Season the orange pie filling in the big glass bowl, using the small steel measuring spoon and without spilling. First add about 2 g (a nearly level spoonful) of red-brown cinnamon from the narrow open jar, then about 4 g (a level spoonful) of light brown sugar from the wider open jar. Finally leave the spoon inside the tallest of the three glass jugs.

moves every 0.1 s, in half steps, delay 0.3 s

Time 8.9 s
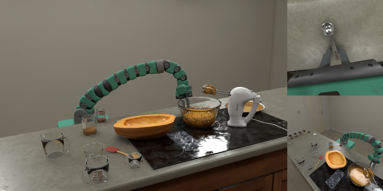C516 R570658707508599485589500545027e506583716

hold
R500502500498500501474
R500500500
hold
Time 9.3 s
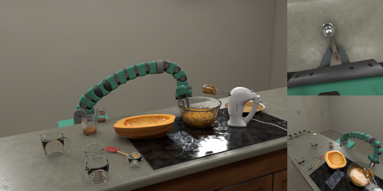C516 R570659707508598485589499545027e506583716

hold
hold
R497498499
R492490497500504500500
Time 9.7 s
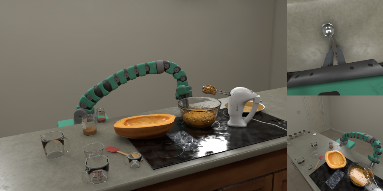C516 R570659707508598484589500545012e506583717

R487478495500508500500
R471468489500516500500
R454468486500526500500
R441478481501532502500
